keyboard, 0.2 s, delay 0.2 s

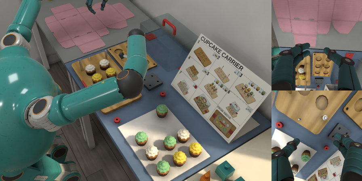R -4 913 939, 0 100 2, 35 -2 94, 94, tips 0 -56 145, 12 55 147, -12 55 147. L -224 843 1431, 0 100 -1, 86 1 52, 37, tips 0 28 146, 12 -26 147, -12 -26 147. Base. Camera 1044, -1 73 69, 100 1 0

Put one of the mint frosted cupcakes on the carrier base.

R> d34 f8 s35
